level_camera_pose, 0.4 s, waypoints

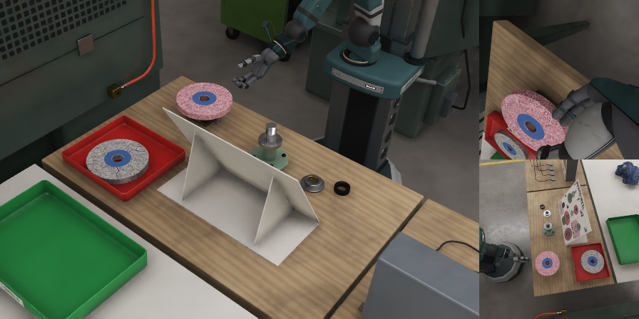R 36 1063 1649, -78 -5 -62, -11 99 6, 42, tips 15 18 125, 21 75 125, 4 75 125. Base. Camera 1180, 2 65 76, 100 -4 0
R509766662422495438489599506042t500500500i500500500m500500500 B500500500

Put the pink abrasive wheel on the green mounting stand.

R504779659421495438489599506042
